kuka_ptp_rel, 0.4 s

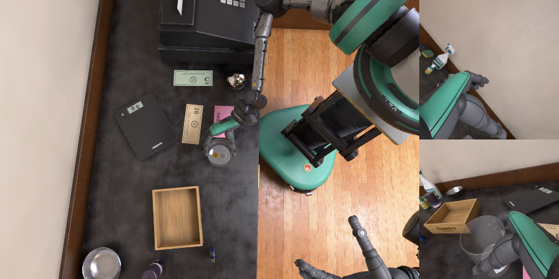R joints 1 58 -29 122 -4 -47 129, 488 -226 91, 55 54 -63, 70 -72 0, 82, tips 15 -6 125, 21 90 126, 4 92 126, -13 88 122, -27 83 111. L joints 46 23 -7 112 74 -65 74, 499 59 517, -5 -100 -5, -100 4 1, 96, tips 15 12 123, 21 -106 124, 4 -106 125, -13 -107 122, -28 -104 102. Torso joints 354. Camera 586 -147 1005, -11 -14 -98, -74 67 -1

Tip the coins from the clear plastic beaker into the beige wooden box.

R: PTP_REL {A1 9.82, A2 3.25, A3 -1.16, A4 4.39, A5 10.53, A6 -9.13, A7 -8.64}
R: GRIP(67.2)
L: PTP_REL {A1 0.24, A2 0.00, A3 -0.02, A4 -0.10, A5 0.01, A6 -0.08, A7 0.09}
SET_torso({t1 -1.2})
